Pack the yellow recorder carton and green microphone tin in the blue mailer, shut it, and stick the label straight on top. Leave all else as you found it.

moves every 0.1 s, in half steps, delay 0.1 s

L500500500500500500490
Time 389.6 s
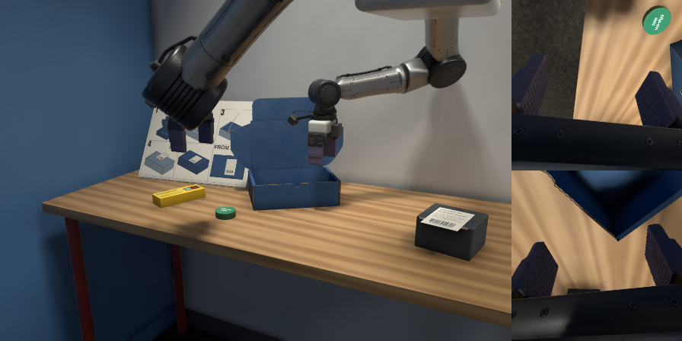C516 R545575542500600500549500587094e625512550 L463554497500600500549500587094e473514416

R488500483500496500500 L488502483500504500500
R471498459499490502500 L468506456500512500500
R449498429498484504500 L446510428500522500500
R435498409499480502500 L432512410500528500500
R426498399499476502500 L425514400500530500500
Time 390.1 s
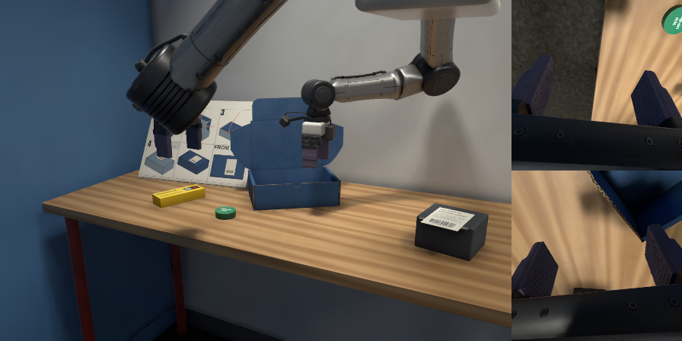C516 R536575528499600500539501592094e616520545 L452556483500600500561500579084e468513403

R426496399498476504500 L424514395500530500500
R437496413500480504500 L425514398500530500500
R452498433501484503500 L424514400500530500500
R471498459499490502500 L425514398500530500500e478470421
R488498483 L425514398500530500500
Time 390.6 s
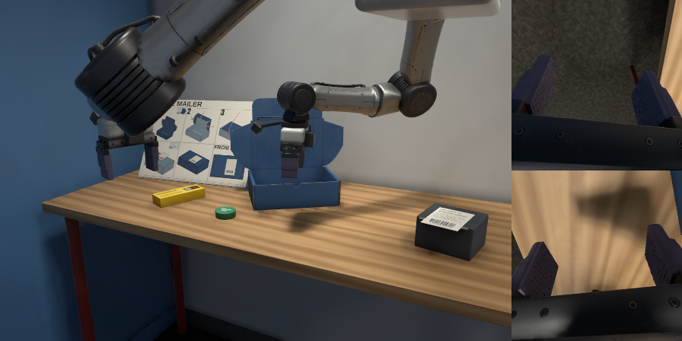C516 R521574508496600499523502597094e601529536 L434560457500600500580500560084e463509383

L424514400500530500500
L426514399500530500500
L425514398500530500500
L423514397500530500500
L424514400500530500500
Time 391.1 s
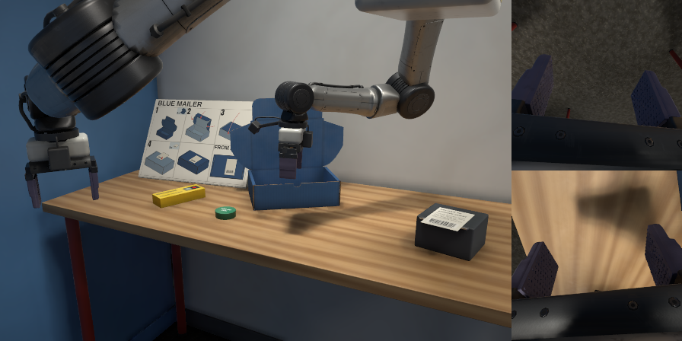C516 R521574507496600499522502597094e599530535 L413564429500600500594500535084e460501365

R500500500500498500500 L425514400499530502500
L436512412499528502500
L449508429500522500500
L468504456500514500500
L487502485
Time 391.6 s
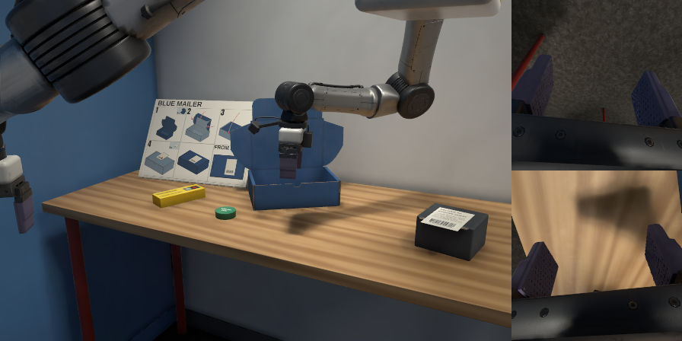C516 R521574507496600499521502598094e599530536 L395567405501600501599499511084e458496359

hold
hold
hold
B500500497
B500500490
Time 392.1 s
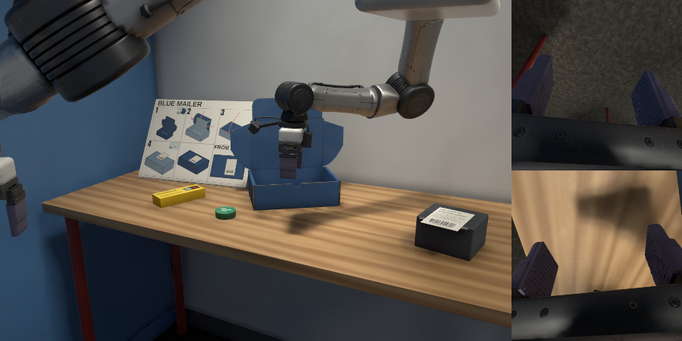C516 R521574507496600499522502598094e599530535 L395567405500600500599500510084e458496359

B500500480
B500500469
B500500460
B500500451
B500500443
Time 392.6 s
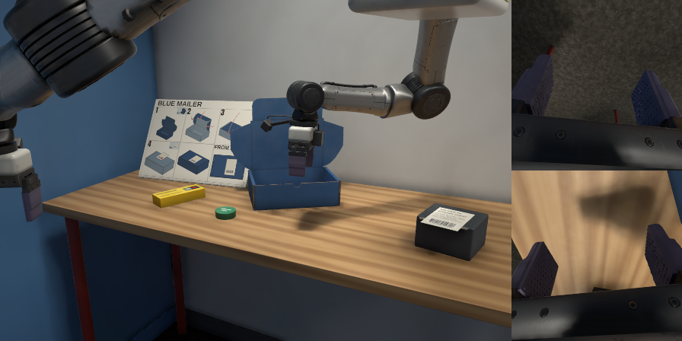C516 R529574512496600499532502595094e608530533 L393567424500600500600500500084e452496370

B500500437
B500500431
B500500427
B500500423
B500500422
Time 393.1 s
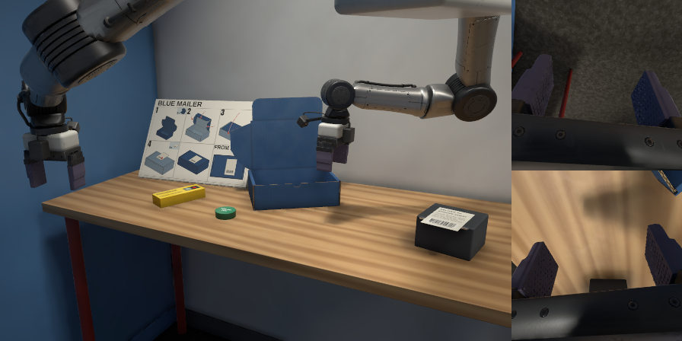C516 R551574521496600500555502583094e632530521 L397567470501600500597499474084e440496401

B500500421
B500500422
B500500424
B500500428
B500500433
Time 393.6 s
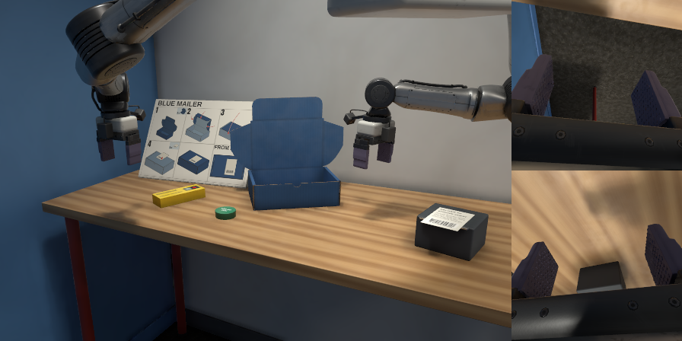C516 R580574523496600501579502561094e659530494 L418567524501600500583499444084e437496449

B500500439
B500500445
B500500453
B500500462
B500500472
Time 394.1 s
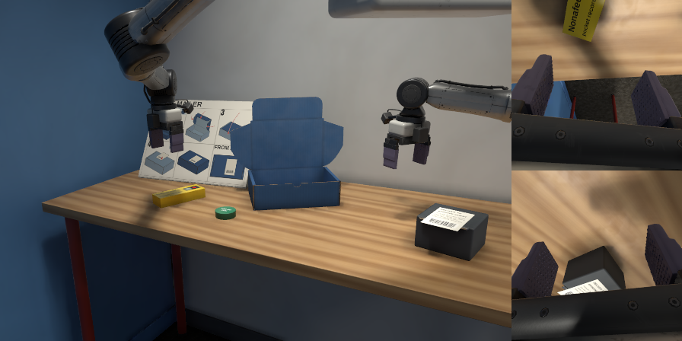C516 R598574519496600502589502545094e669530476 L439567553500600500571499429084e443496475

B500500482
B500500492
hold
hold
R500502500 L500502500
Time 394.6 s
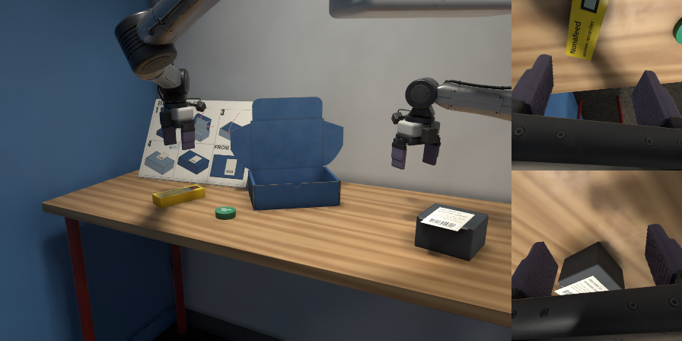C516 R600574518496600502591502542094e670530473 L443567557500600500568500427084e445496479

R500514500e500514500 L500514500e500514500
R500530500e500530500 L500530500e500530500
R501542498e500540500 L501544498e502542501
R500550500e499542497 L500552500e505546503
R500550500e499542497 L500548500e504544502
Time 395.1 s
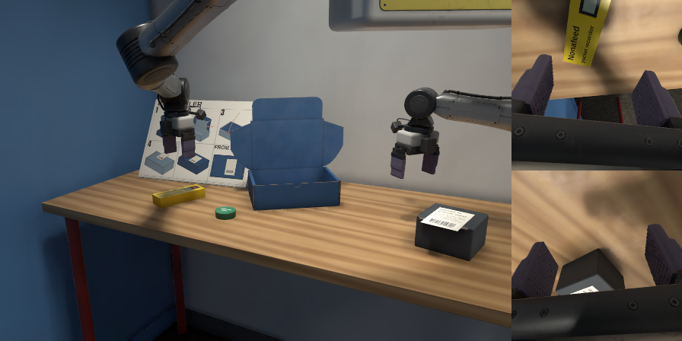C516 R600583518496600502591502542094e670538473 L443576557500600500568500427084e445505480

R500540500e500540500 L500538500e500538500
R500538500e502538501 L500536500e500538500
R500536500e502538501 L499536502e500538500
R500532500e502540501 L500534500e498536499
R500522500e501536503 L500524500e495530497
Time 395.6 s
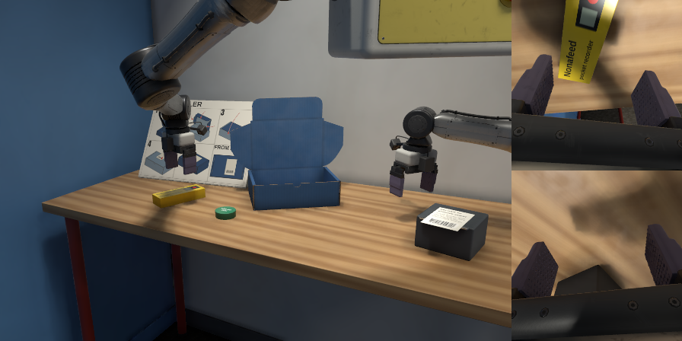C516 R600594518497600502591502542094e670549473 L443587557500600500568500427084e445515480

hold
hold
hold
hold
hold
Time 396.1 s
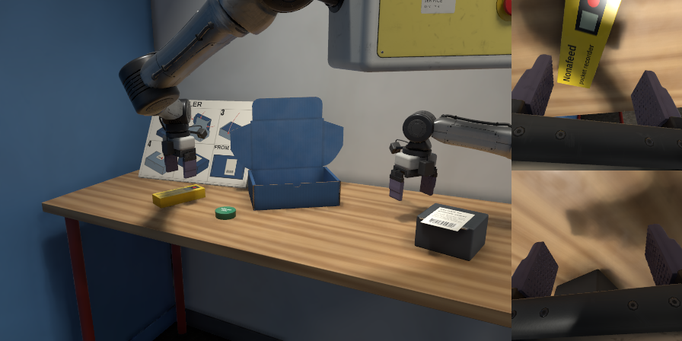C516 R600595518497600502591502542094e670551473 L443588557500600500568500427084e445517479

L487512505500506500500
L474526512500512500500
L476532513499512502500
L485532508499510502500
L492520503
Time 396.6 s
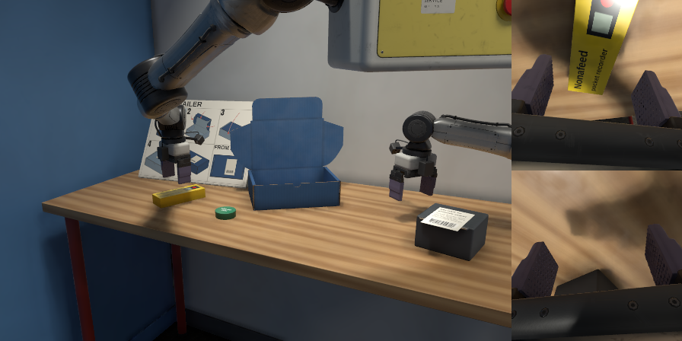C516 R600595518497600502591502542094e670551473 L439594559500600499562499421084e449519484

L497506501502502501500
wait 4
L500500500
hold
L502500501
hold
hold
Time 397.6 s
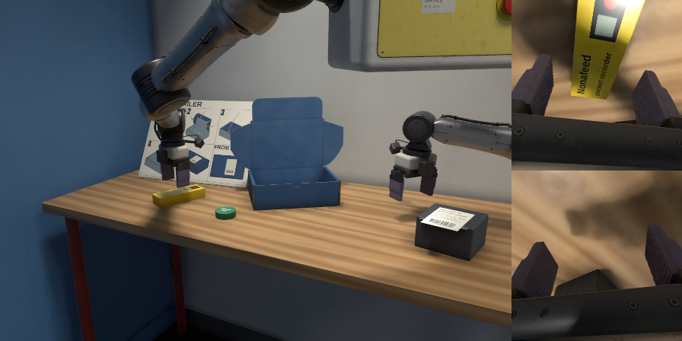C516 R600595518497600502591502542094e670551473 L438595560500600500561500421084e450519484

hold
L508526506
L515550510500500500460
L516556508500500500460
L505544503500500500460
L498524499500500500460
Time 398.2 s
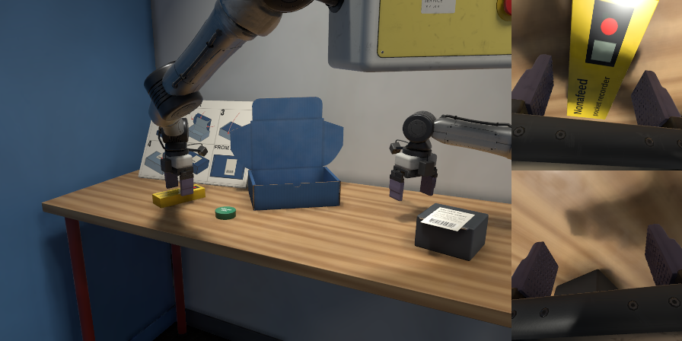C516 R601595518497600502591502542094e670551473 L441605561500600500561500421076e458523490

L497506501500500500460
L500500500500500500460
L502500501500500500460
L500500500500500500490
L500500500500500500490
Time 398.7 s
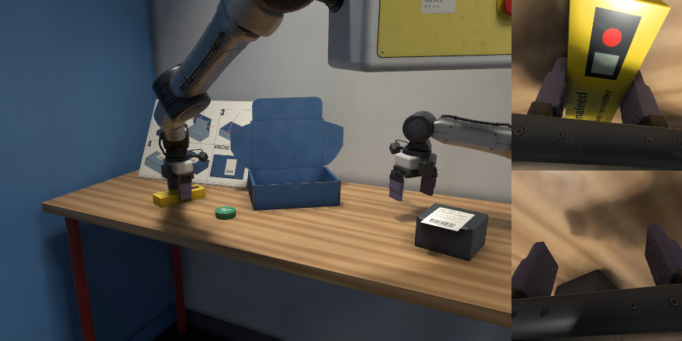C516 R600595518497600502591502542094e670551473 L441606561500600500561500421054e459523491

L500500500500500500490
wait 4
R491482520501486503500 L500474500500502500500
R478458543503472504500 L504444500500504500500
R466434562505460504500 L518420495502510501500
R459420567504450506500 L543412485502516501500
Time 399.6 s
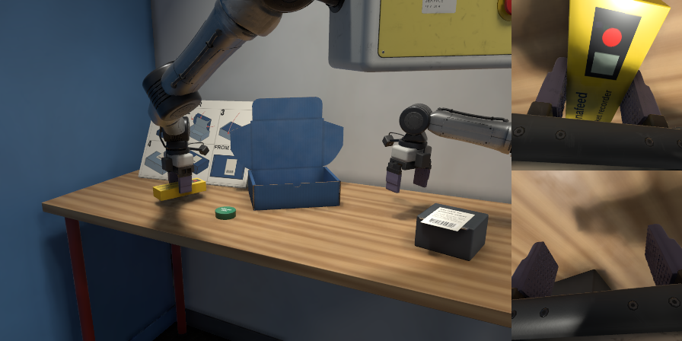C516 R597589524494600503584503554094e669550478 L442599561499600500559500419054e454521487

R458414566504446506500 L572426470502520501500
R454416564506446507500 L593446467501520498500e465484466
R451418570506446507500 L608462469501520498500
R450422574506448505500 L610472477502520501500
R447428579506448507500 L616480484502520501500
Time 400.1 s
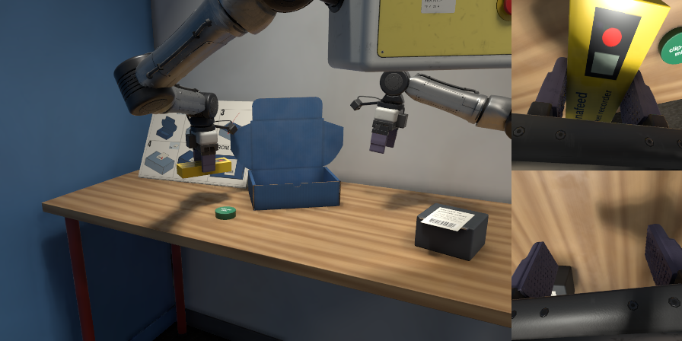C516 R583564545486599503542503591094e659539506 L467582553498600503542503409054e443517476

R447436583504448506500 L617484491501520498500
R449444589506448507500 L617488500501520498500
R450450587506450507500 L617492509502520501500
R459464572505460504500 L616496517502518501500
R470476554505470504500 L615500524502518501500
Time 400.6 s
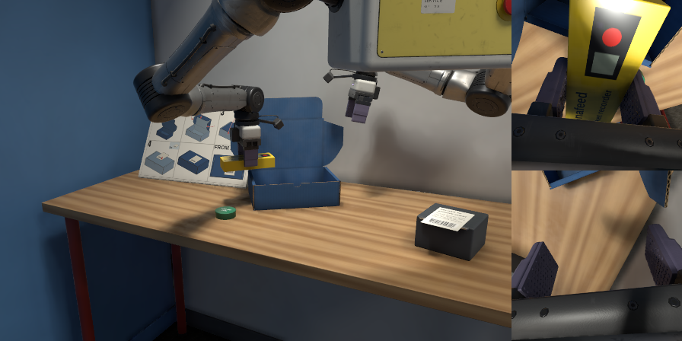C516 R569549567480598498496501600094e644525525 L499579554499600505524505403054e454523485

R484488530503484504500 L611504528502518501500
L606510528503516499500
L587510526503512499500
L561508520502510501500
L530504512
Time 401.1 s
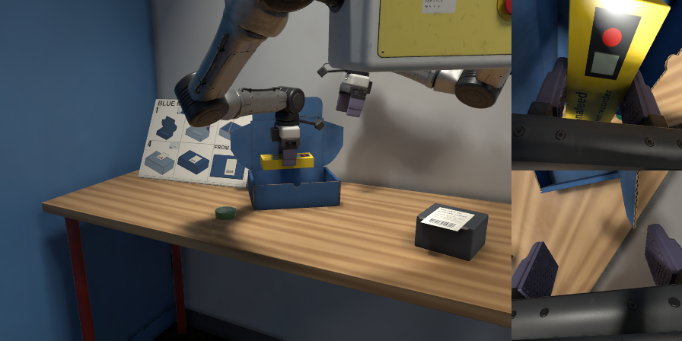C516 R567548571479598498489500599094e642523527 L525581561499600506511506401054e472527497

L509500504
hold
hold
hold
L500500500
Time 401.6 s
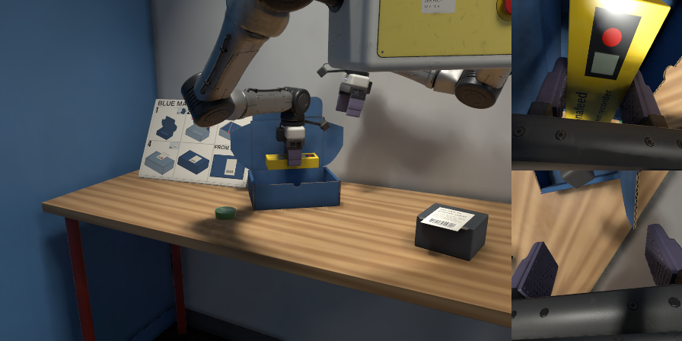C516 R567548571479598498489500599094e642523527 L526581562499600507510507401054e473527498

L498512504
L498534513
L499556515
L499572515
L498572508
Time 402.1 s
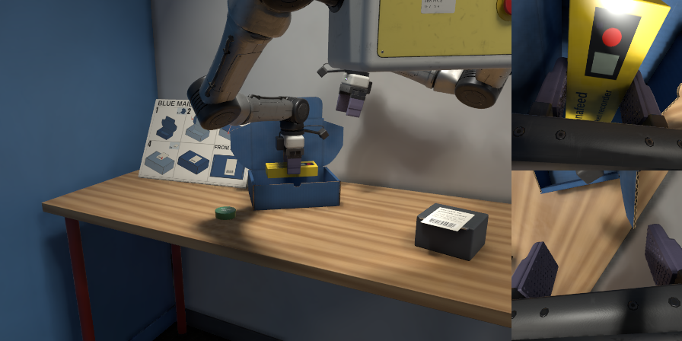C516 R567548571479598498489500599094e642523527 L525593565499600506510506401054e478530498

L498558504
L499544502
L499536502
L500526500500502500513
L500512500
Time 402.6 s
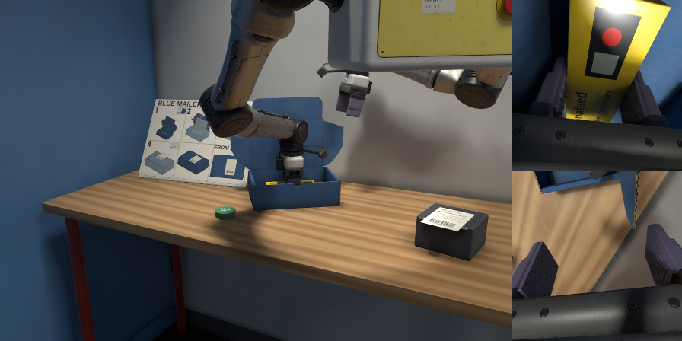C516 R567548571479598498489500599094e642523527 L525605565499600506510506401054e483533498

hold
hold
hold
hold
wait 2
L499468497e479488503
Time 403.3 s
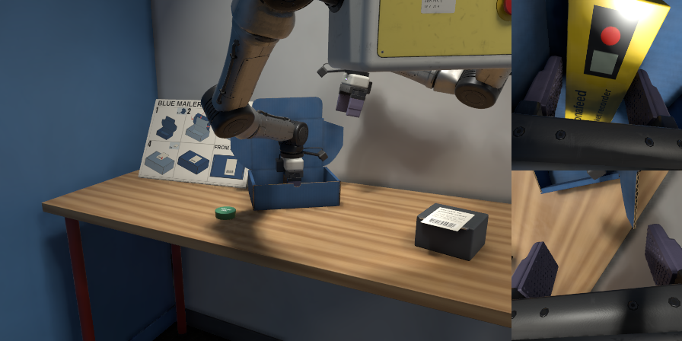C516 R567548571479598498489500599094e642523527 L525605565499600506510507401067e484533497

L501436494e463478504
L500412491
L496404485500498500517
L480410464500494496500
L455426441497490492500
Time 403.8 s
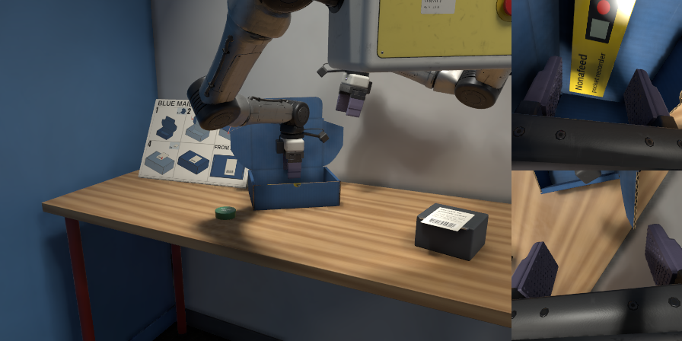C516 R567548571479598498489500599094e642523527 L525588563499600507510507401067e474528498

L426454427497488492500
L411480427497488492500
L404498428498488490500
L400510431498488490500
L399522432498488490500
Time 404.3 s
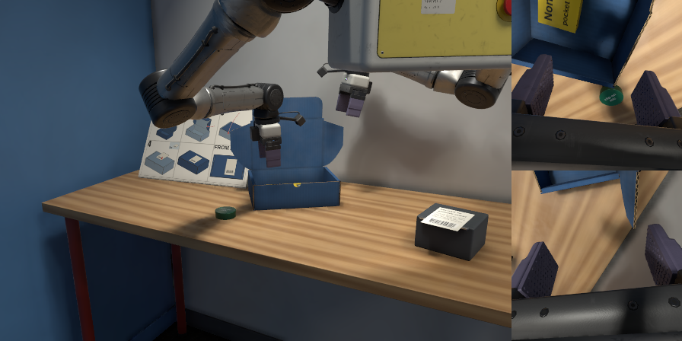C516 R567548571479598498489500599094e642523527 L506577545506600507521505402084e451524480

L402532436498488490500
L413550441497488492500
L426564451497488492500
L453568469499490493500
L478560485500494496500
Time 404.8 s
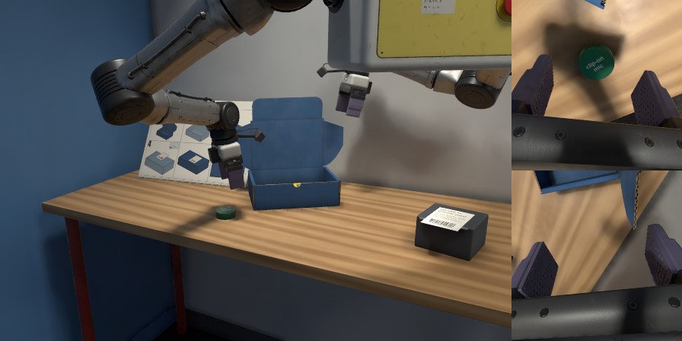C516 R567548571479598498489500599094e642523527 L480590528514599506533501406084e436519457

L495536496499496497500
L498512499
hold
hold
L504524502
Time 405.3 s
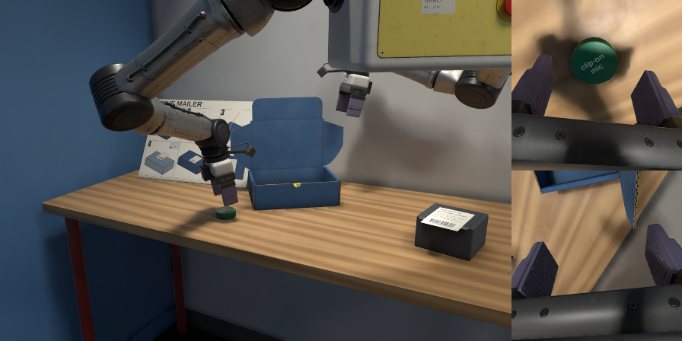C516 R567548571479598498489500599094e642523527 L478597526516599506536500407084e437521456

L505548504500500500460
L505552503500500500460
R500500500 L502540501500500500460
L499522502500500500460
L497506501500500500460
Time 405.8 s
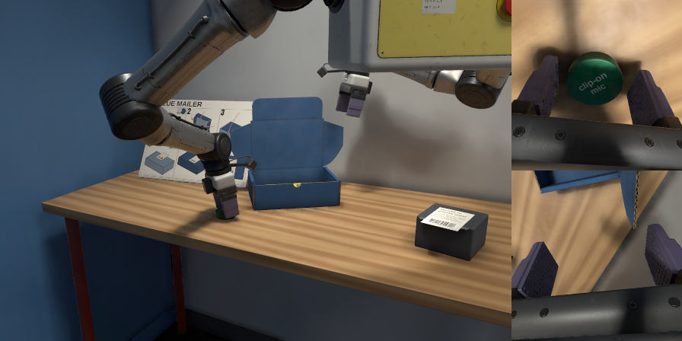C516 R567548571479598498489500599094e642523527 L479608527516599506536499407065e441526458

L500500500502500501460
L500498500502500501490
L500500500500500500490
L500500500500500500490
hold
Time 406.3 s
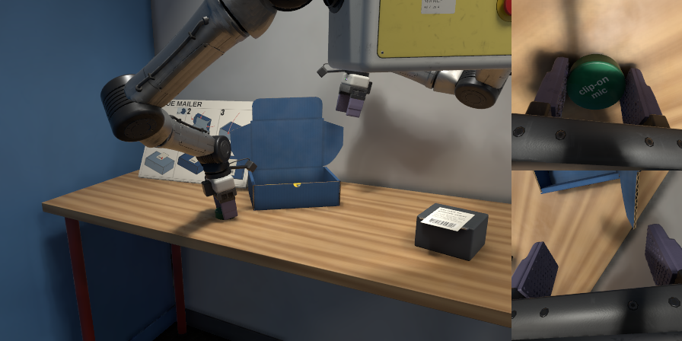C516 R567548571479598498489500599094e642523527 L479608527516599506535500407056e441526457

hold
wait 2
L499468502500494500500
L505436504500486500500
L516416517500468500500e480472504
L535410530498452499500
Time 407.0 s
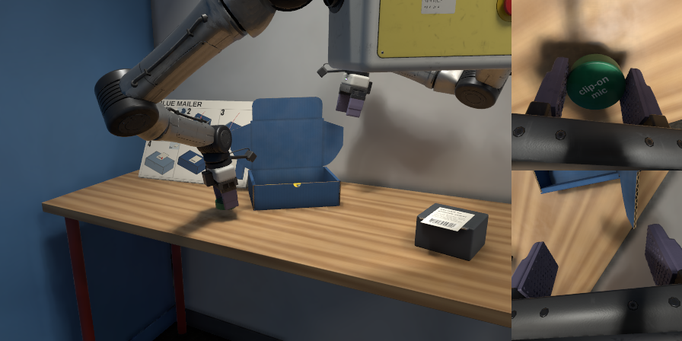C516 R567548571479598498489500599094e642523527 L480596529515599509547501412056e438522457

L556420544498442499500
L574436555500440500500
L584456560500440500500
L587472563500440500500
L588488566500440500500
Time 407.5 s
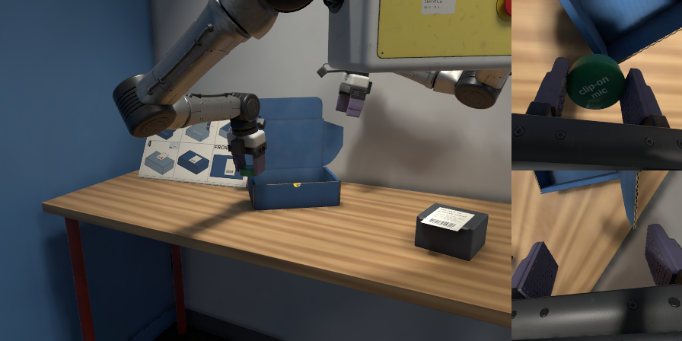C516 R567548571479598498489500599094e642523527 L497581542509599514584500446056e444526467

L591500565500440500500
L589510564500440500500
L582518561502444501500
L569518550502454501500
L551514537500464500500
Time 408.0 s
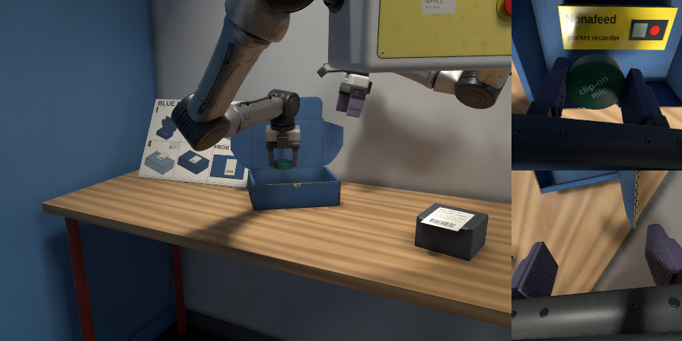C516 R567548571479598498489500599094e642523527 L522583560500599517600500501056e474538486

L526508519500480500500
hold
hold
hold
L498522514
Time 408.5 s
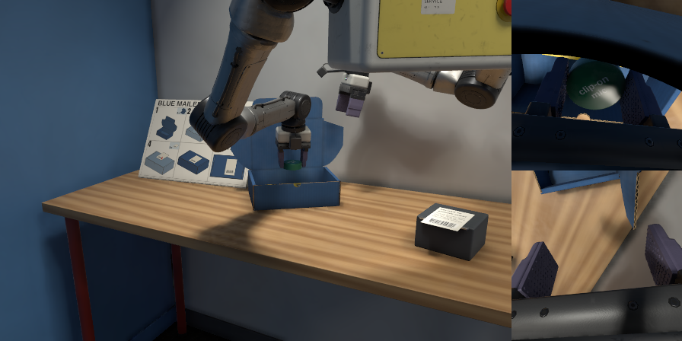C516 R567548571479598498489500599094e642523527 L526584563498599517599500510056e479539489

L496544527
L496552522
L497550512
L498544504
L500534500501500498517
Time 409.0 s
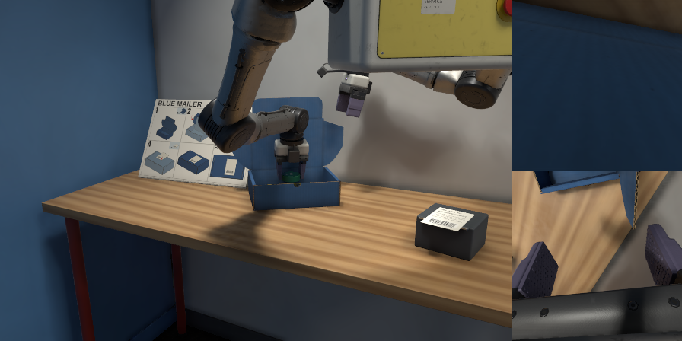C516 R567548571479598498489500599094e642523527 L525596567498599517599500510056e483540490

L500518500
L500506500
hold
hold
hold
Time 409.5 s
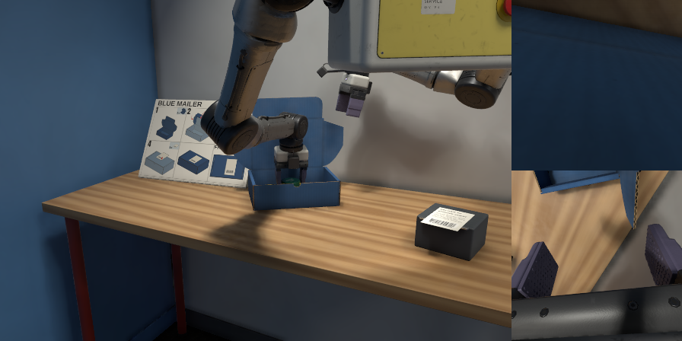C516 R567548571479598498489500599094e642523527 L525599567499599517599499510072e485541490

hold
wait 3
R498500528500500500460 L501470494
R497504554500500500460 L502436487500504500460e470486499
R493512557500500500460 L496416485502516501500
R490524544 L490408480500530500500
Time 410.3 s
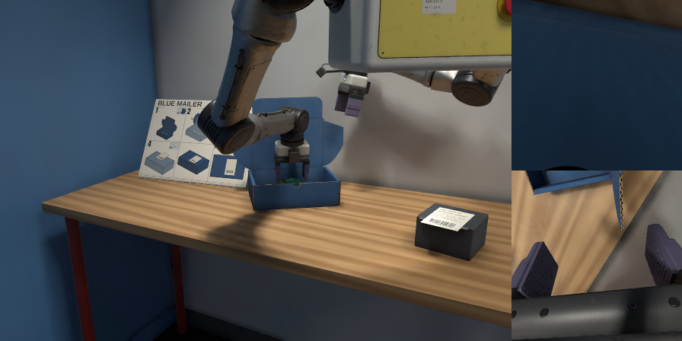C516 R567548578479598497489500599094e637520529 L525590566499598517600499507073e479539489

R493520523501502498460 L480410473500544500500
R499506506503502499460 L467414471500554500500
R500500500502500501460 L456420470500558500500
R500502500500500500467 L448426473500558500500
L440432482500558500500
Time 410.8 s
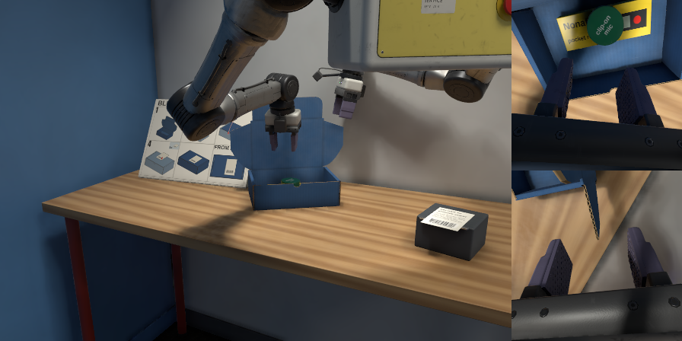C516 R566551583479598498490500599055e635520530 L519569559506598518595500467043e465531487

L433434497501558498500
R500498500 L428442512499558497500
L426450525499558497500
L426462536501558498500
L428472545502556501500
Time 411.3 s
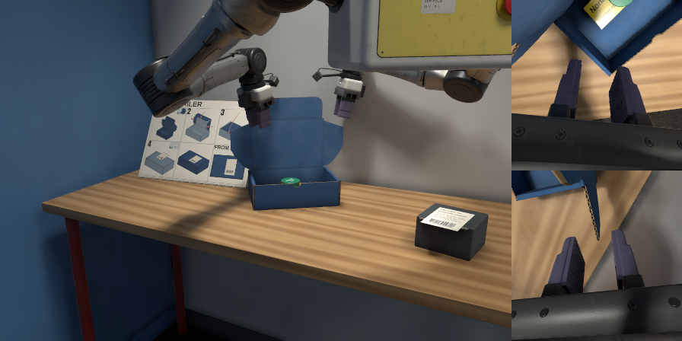C516 R565551583480598498490500600031e635520530 L500552559516598512563499423033e450518485

L430484553502556501500
L438494557501556498500
L454512545501546498500
L475522530502534501500
L491518514502518501500
